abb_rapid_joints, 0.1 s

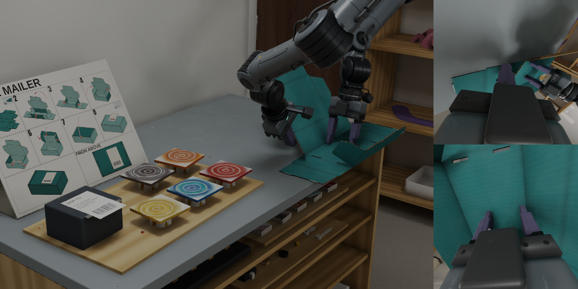R joints 53 12 -110 83 -42 -26 60, 310 42 858, -1 25 -97, 100 2 0, 59. L joints 18 48 -48 85 -55 -2 98, 372 214 893, 1 -58 -81, 2 -81 58, 0. Torso joints 717. Base. Camera -554 1672 1548, 59 -72 -36, -77 -63 1
T_ROB_R: MoveAbsJ [53.3,11.7,-110.1,83.1,-42.2,-25.7,59.7], vmax, fine, tool0;
T_ROB_R: g_MoveTo 59.3;
T_ROB_L: MoveAbsJ [17.6,47.7,-48.4,84.6,-54.8,-2.1,98.2], vmax, fine, tool0;
T_ROB_L: g_MoveTo 0.0;
Set_torso [717.3];
Set_base [0.0,0.0,0.0];

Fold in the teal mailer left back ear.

T_ROB_R: MoveAbsJ [52.7,11.7,-110.5,82.3,-41.2,-25.4,58.9], vmax, fine, tool0;
T_ROB_R: g_MoveTo 59.4;
T_ROB_L: MoveAbsJ [17.1,48.1,-49.2,93.6,-56.1,-12.9,105.7], vmax, fine, tool0;
Set_base [0.1,0.0,0.0];
